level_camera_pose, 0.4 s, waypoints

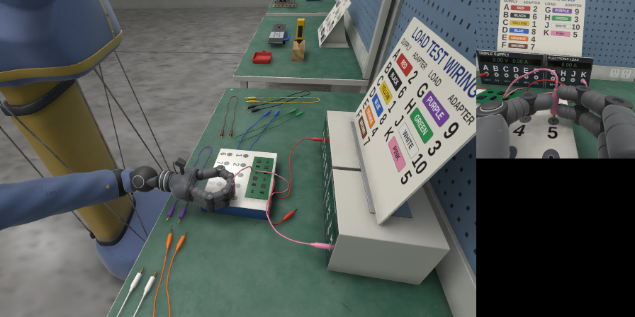R -40 531 498, 98 1 -18, -18 0 -98, 3, tips 0 -14 159, 15 10 160, -15 12 161. Base. Camera 1416, -3 65 76, 100 5 0
R490633374598501482482500402003t500500500i500500500m500500500 B500500500

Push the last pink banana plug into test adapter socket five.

R490633374598501482482500402000t500512493i500491494m500489494
